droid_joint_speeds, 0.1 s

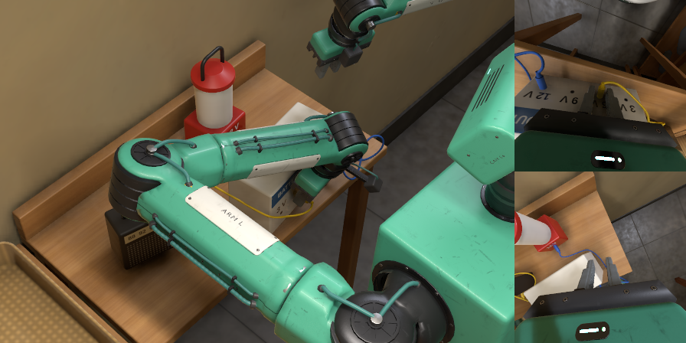R joints 103 49 -94 120 -99 89 -96, 552 -210 201, 31 -7 -95, -23 -97 -1, 22. L joints 94 8 -106 115 70 -83 120, 449 -48 49, 31 6 -95, -17 99 1, 22. Torso joints 552. Base. Camera -211 737 1311, 46 -46 -76, -70 -71 1

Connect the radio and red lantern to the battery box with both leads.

[0.00, 0.00, 0.00, 0.00, 0.00, 0.00, 0.00, 0.80, 0.05, 0.01, 0.07, 0.06, 0.07, -0.05, 0.02, 0.80, 0.000, 0.000, 0.000, 0.00]
